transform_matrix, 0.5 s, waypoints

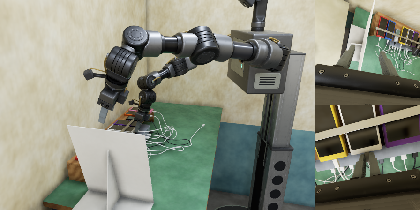R 657 -35 114, 29 -9 -95, -28 -96 0, 11. L 711 517 423, 33 -36 -87, -27 -92 28, 60. Base. Camera 543 1330 732, 0 -94 -33, -100 0 0
right matrix: 0.914 -0.280 0.295 0.657 -0.266 -0.960 -0.088 -0.035 0.307 0.002 -0.952 0.114; gripper: 0.011
left matrix: 0.902 -0.272 0.334 0.711 -0.145 -0.921 -0.361 0.517 0.406 0.277 -0.871 0.423; gripper: 0.060
base: 0.000 0.000 0.000

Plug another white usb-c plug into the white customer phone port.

right matrix: 0.914 -0.280 0.294 0.656 -0.265 -0.960 -0.089 -0.035 0.307 0.003 -0.952 0.114; gripper: 0.026
left matrix: 0.902 -0.272 0.334 0.711 -0.145 -0.921 -0.360 0.517 0.406 0.277 -0.871 0.423
